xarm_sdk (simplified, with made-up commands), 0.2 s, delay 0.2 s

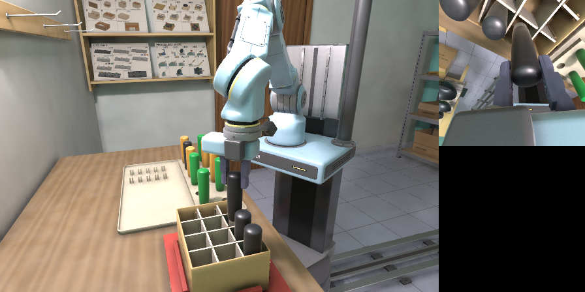R 625 236 186, 0 0 -100, 26 -97 0, 30. Camera 996 536 427, -68 -66 -33, -69 72 -2
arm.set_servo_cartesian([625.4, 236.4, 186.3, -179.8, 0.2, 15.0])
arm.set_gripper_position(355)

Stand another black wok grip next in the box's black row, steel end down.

arm.set_servo_cartesian([624.5, 235.9, 134.4, -179.8, 0.1, 14.9])
arm.set_gripper_position(286)
